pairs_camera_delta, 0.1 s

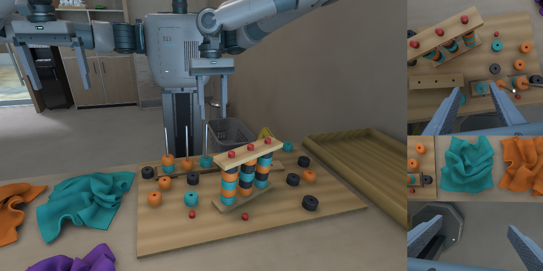R -416 -150 635, -1 87 49, -99 4 -10, 128. L 29 -66 672, 4 97 25, -97 10 -22, 56. Base. Camera 495, 2 -87 -48

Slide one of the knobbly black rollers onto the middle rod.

R: position x=+0 y=+0 z=+0 rotation rx=-0.1 ry=-0.1 rz=+0.1 | L: position x=+75 y=+16 z=+16 rotation rx=+0.1 ry=+0.1 rz=-0.3 | base forward=+0 left=+0 turn_left=+0.0
